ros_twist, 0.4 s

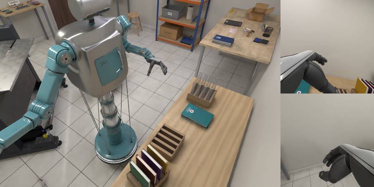R 163 -851 299, 39 -29 -87, -64 -77 -4, 25, tips 15 27 124, 24 66 125, 6 67 125. L 336 206 373, 47 -78 -41, -88 -35 -33, 96, tips 15 12 123, 21 -106 124, 4 -106 125. Base. Camera 837 -591 1093, -45 56 -70, 79 62 -2

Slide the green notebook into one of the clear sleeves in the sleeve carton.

right_twist: {linear: {x: 0.000, y: 0.000, z: 0.000}, angular: {x: 0.00, y: 0.00, z: 0.00}}
right_gripper: {position: 0.025}
right_thumb: {thumb_x: 0.000, thumb_y: 0.000, thumb_z: 0.000}
right_index: {index_x: 0.000, index_y: 0.000, index_z: 0.000}
right_middle: {middle_x: 0.000, middle_y: 0.000, middle_z: 0.000}
left_twist: {linear: {x: 0.000, y: 0.000, z: 0.000}, angular: {x: 0.00, y: 0.00, z: 0.00}}
left_gripper: {position: 0.096}
left_thumb: {thumb_x: 0.000, thumb_y: 0.000, thumb_z: 0.000}
left_index: {index_x: 0.000, index_y: 0.000, index_z: 0.000}
left_middle: {middle_x: 0.000, middle_y: 0.000, middle_z: 0.000}
cmd_vel: {linear: {x: 0.068, y: 0.272}, angular: {z: 0.492}}
